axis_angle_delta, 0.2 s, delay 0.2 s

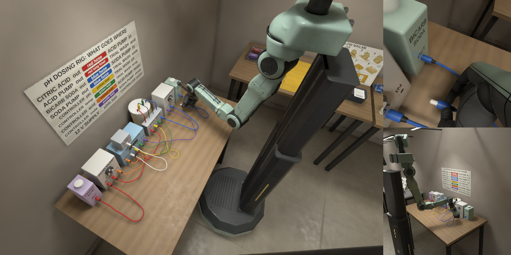R 522 -251 911, 35 33 -88, -22 -88 -42, 1, tips 22 42 129, 24 69 130, 8 54 76, -13 52 67. Base. Camera 207 738 1976, 16 -60 -78, -96 -29 3

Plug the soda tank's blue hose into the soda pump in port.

position: 0.4 0.2 -0.7; rotation: 0.99 -0.13 0.00 0.7; gripper: 0.0; thumb: 0.1 0.5 -0.2; index: 0.1 -0.6 -0.3; middle: 0.0 0.0 0.1; ring: 0.0 0.0 0.0
